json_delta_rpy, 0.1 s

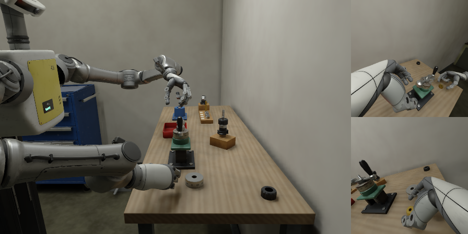R 537 -242 38, 17 80 -58, 98 -21 0, 29, tips 13 19 134, 16 82 136, 7 47 80, -11 43 71. L 594 59 205, -30 -58 -76, -89 46 0, 45, tips 14 -20 134, 25 -81 135, 6 -81 135, -11 -43 71. Camera 523 -889 413, 7 96 -28, 100 -9 -3

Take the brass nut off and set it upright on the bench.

{"right": {"position": {"x": -0.1, "y": 0.1, "z": -5.9}, "grip": 0.26, "thumb": {"thumb_x": 0.3, "thumb_y": 2.1, "thumb_z": 1.0}, "index": {"index_x": 0.1, "index_y": -3.8, "index_z": 0.0}}}
